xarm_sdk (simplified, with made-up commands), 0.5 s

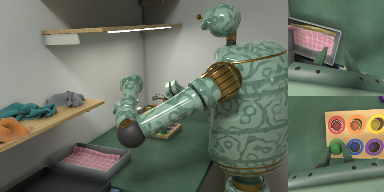R 439 -175 62, 24 8 -97, 18 -98 -4, 33. L 470 164 151, 21 0 -98, -98 0 -21, 51. Base. Camera -108 1133 579, 43 -87 -24, -90 -43 -5
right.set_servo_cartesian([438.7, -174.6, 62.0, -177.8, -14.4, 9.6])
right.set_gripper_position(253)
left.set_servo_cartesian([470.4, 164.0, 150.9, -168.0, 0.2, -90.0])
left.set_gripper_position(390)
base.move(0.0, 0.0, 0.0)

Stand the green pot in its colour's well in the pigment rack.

right.set_servo_cartesian([439.1, -174.6, 57.4, -177.8, -14.4, 9.6])
right.set_gripper_position(206)
left.set_servo_cartesian([470.3, 163.9, 150.9, -168.0, 0.2, -90.0])
base.move(0.1, 0.1, 0.0)
